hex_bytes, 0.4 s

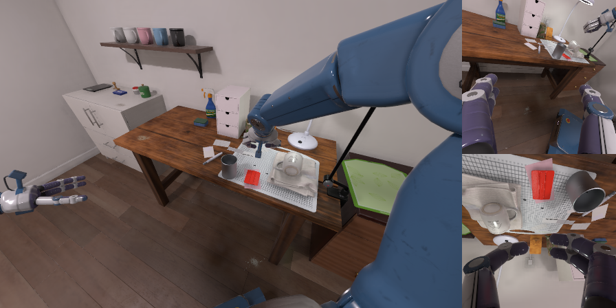R 118 359 487, 13 82 56, -97 0 23, 30, tips 0 -24 130, 12 23 131, -12 24 131. L -493 419 321, 73 36 58, 68 -28 -68, 126, tips 0 75 145, 12 -74 147, -12 -74 147. Camera 583, 0 64 77, 100 -1 0

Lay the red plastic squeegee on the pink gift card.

done
